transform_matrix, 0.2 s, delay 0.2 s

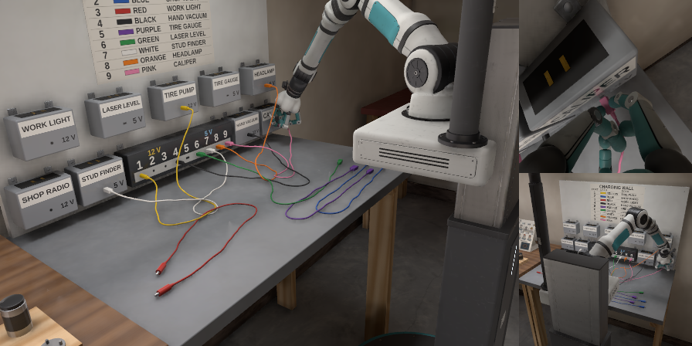R 751 -281 79, 56 -2 -83, -83 4 -56, 39, tips 0 28 100, 14 3 144, 16 22 109, -16 22 108, -11 4 143. Base. Camera -278 1069 526, 60 -71 -36, -78 -63 -5
matrix: -0.044 -0.830 0.556 0.751 -0.999 0.036 -0.025 -0.281 0.001 -0.556 -0.831 0.079; gripper: 0.039; thumb: 0.000 0.028 0.100; index: 0.014 0.003 0.144; middle: 0.016 0.022 0.109; ring: -0.016 0.022 0.108; little: -0.011 0.004 0.143
base: 0.000 0.000 0.000

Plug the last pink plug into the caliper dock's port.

matrix: -0.046 -0.828 0.559 0.754 -0.999 0.037 -0.027 -0.282 0.002 -0.560 -0.829 0.076; index: 0.002 -0.001 0.139; little: 0.000 0.000 0.137
